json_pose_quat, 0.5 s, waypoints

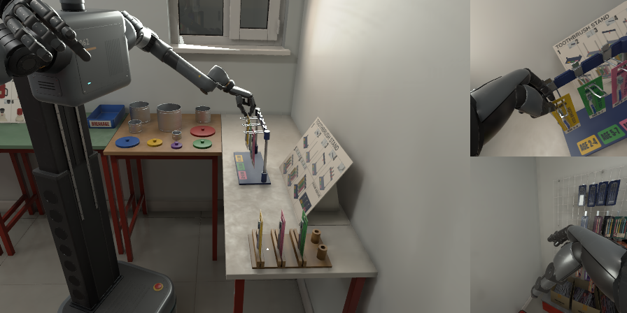R 392 -375 672, 75 11 -65, 45 -80 39, 96, tips 17 -13 122, 29 106 123, 6 107 125, -18 107 121. L 421 566 242, 26 -6 -96, -89 -40 -21, 2, tips 16 -39 124, 24 -58 125, 6 -57 125, -14 -43 56. Base. Camera 828 -818 772, -28 84 -47, 94 33 3
{"right": {"position": [0.392, -0.375, 0.672], "rotation": [0.082, 0.858, 0.302, 0.408], "gripper": 0.096, "thumb": [0.017, -0.013, 0.122], "index": [0.029, 0.106, 0.123], "middle": [0.006, 0.107, 0.125], "ring": [-0.018, 0.107, 0.121]}, "left": {"position": [0.421, 0.566, 0.242], "rotation": [0.044, -0.827, 0.546, -0.125], "gripper": 0.002, "thumb": [0.016, -0.039, 0.124], "index": [0.024, -0.058, 0.125], "middle": [0.006, -0.057, 0.125], "ring": [-0.014, -0.043, 0.056]}, "base": [0.000, 0.000, 0.000]}

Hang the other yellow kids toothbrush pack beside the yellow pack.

{"right": {"position": [0.393, -0.375, 0.671]}, "left": {"position": [0.421, 0.566, 0.241], "gripper": 0.005, "thumb": [0.016, -0.036, 0.124], "index": [0.025, -0.058, 0.125], "middle": [0.006, -0.058, 0.124], "ring": [-0.014, -0.040, 0.064]}}
